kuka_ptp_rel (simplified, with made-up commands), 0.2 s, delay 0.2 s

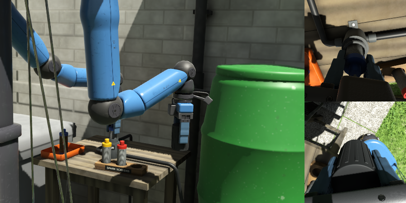R joints 30 -3 117 0 -114 -152, 360 -379 989, 0 0 -100, -85 -53 0, 59. L joints -25 35 50 0 -86 0, 585 -17 922, 1 0 -100, -42 -91 0, 36. Torso joints 815. Base. Camera -794 -678 1297, 93 33 -16, 34 -94 4

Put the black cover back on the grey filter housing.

R: PTP_REL {A1 -0.06, A2 0.13, A3 -0.20, A4 -0.02, A5 0.02, A6 0.05}
R: GRIP(48.6)
L: PTP_REL {A1 0.02, A2 0.40, A3 -1.24, A4 0.01, A5 0.79, A6 -0.02}
L: GRIP(0.5)
